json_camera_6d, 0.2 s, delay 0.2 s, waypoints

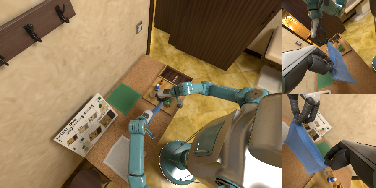R 135 41 951, -1 46 89, -93 -33 16, 0, tips 13 41 123, 22 54 125, 7 58 126. L 36 162 869, -1 46 89, -40 81 -43, 0, tips 14 -46 122, 21 -56 126, 2 -53 124. Base. Camera 1223, 1 -46 -89
{"right": {"position": [0.135, 0.041, 0.951], "rotation": [-0.371, 0.821, -0.433, -0.929, -0.333, 0.165], "gripper": 0.000, "thumb": [0.013, 0.041, 0.123], "index": [0.022, 0.054, 0.125], "middle": [0.007, 0.058, 0.126]}, "left": {"position": [0.036, 0.162, 0.869], "rotation": [0.918, 0.358, -0.171, -0.397, 0.813, -0.427], "gripper": 0.000, "thumb": [0.014, -0.046, 0.122], "index": [0.021, -0.056, 0.126], "middle": [0.002, -0.053, 0.124]}, "base": [0.000, 0.000, 0.000]}

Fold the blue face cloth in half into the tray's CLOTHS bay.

{"right": {"position": [0.134, 0.053, 0.974], "rotation": [-0.361, 0.826, -0.433, -0.933, -0.324, 0.159], "gripper": 0.000, "thumb": [0.020, 0.075, 0.104], "index": [0.019, 0.033, 0.113], "middle": [0.005, 0.043, 0.118]}, "left": {"position": [0.036, 0.174, 0.892], "rotation": [0.920, 0.355, -0.167, -0.391, 0.815, -0.428], "gripper": 0.000, "thumb": [0.020, -0.076, 0.104], "index": [0.019, -0.030, 0.112], "middle": [0.004, -0.042, 0.118]}, "base": [0.000, 0.000, 0.000]}
